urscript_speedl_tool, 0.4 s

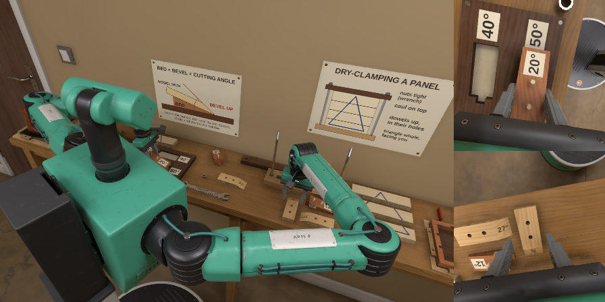R 264 805 745, 0 100 0, -93 0 36, 54. L -298 822 976, 20 98 -8, -37 0 -93, 43. Base. Camera 885, 1 62 78, 100 -2 0

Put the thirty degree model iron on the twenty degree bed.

speedl(in_tool([-0.005, 0.000, 0.129, 0.00, 0.01, 0.00]), a=5) # right
rq_move(130) # right
speedl(in_tool([-0.018, -0.005, 0.023, 0.05, -0.01, -0.01]), a=5) # left
rq_move(178) # left
set_base([0.000, 0.000, 0.000])
